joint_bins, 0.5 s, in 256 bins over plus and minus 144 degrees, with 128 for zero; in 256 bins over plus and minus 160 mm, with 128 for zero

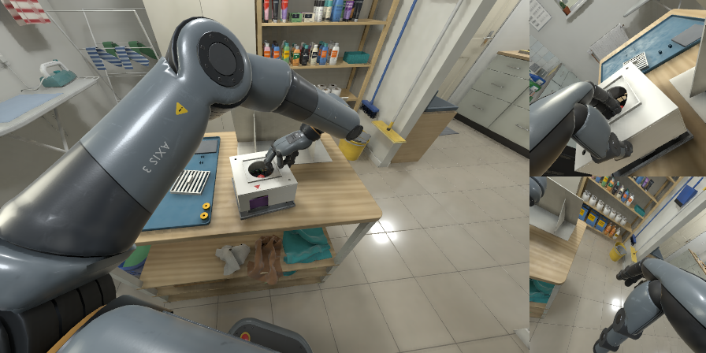R joints 7 81 52 104 -94 112 -172, 381 -419 371, 1 0 -100, 100 1 1, 96, tips 17 -13 122, 29 106 123, 6 107 125, -18 107 121. L joints 120 17 -123 69 134 -102 173, 570 81 120, -1 10 -99, 51 -86 -9, 44, tips 17 -16 123, 26 -77 125, 6 -77 125, -14 -43 56. Torso joints 595. Base. Head 15 45. Camera 129 20 512, 68 18 -71, 25 -97 0

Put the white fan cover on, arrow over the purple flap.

128 128 128 128 128 128 128 255 128 128 128 128 128 128 128 128 128 128 128 128 128 128 128 128 128 128 128 76 128 128 128 128 128 128 128 128 128 128 128 128 127 128 128 128 128 128
